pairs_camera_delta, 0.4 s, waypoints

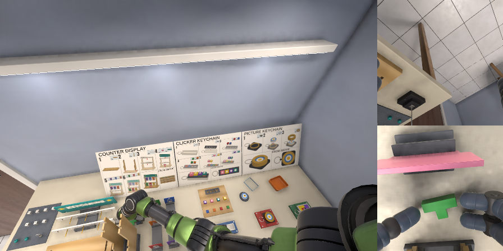R -296 518 798, 2 78 63, 98 -14 14, 38, tips 0 -28 129, 12 27 131, -12 27 131. L -582 648 443, -33 72 61, -49 42 -76, 126, tips 0 75 145, 12 -74 147, -12 -74 147. Base. Camera 1751, 0 -72 -69

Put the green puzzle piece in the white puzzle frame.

R: position x=+0 y=-1 z=+0 rotation rx=-0.4 ry=-0.1 rz=+0.1 grip=-15 thumb thumb_x=+0 thumb_y=+8 thumb_z=+0 index index_x=+0 index_y=-8 index_z=+0 middle middle_x=+0 middle_y=-8 middle_z=+0 | L: position x=+0 y=+0 z=+0 rotation rx=+0.2 ry=+0.1 rz=+0.0 | base forward=+0 left=+0 turn_left=+0.0
